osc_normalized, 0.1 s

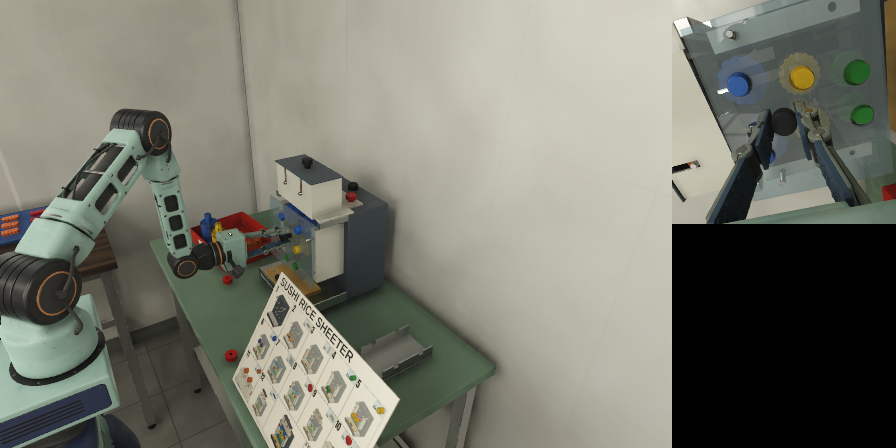R 590 234 212, 100 0 -5, -5 0 -100, 26. Base. Camera 138 -758 841, 47 74 -48, 84 -54 0

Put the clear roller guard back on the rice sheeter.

[0.025, 0.000, -0.002, 0.004, -0.018, -0.011, 1.00, 0.000, 0.000, 0.000]
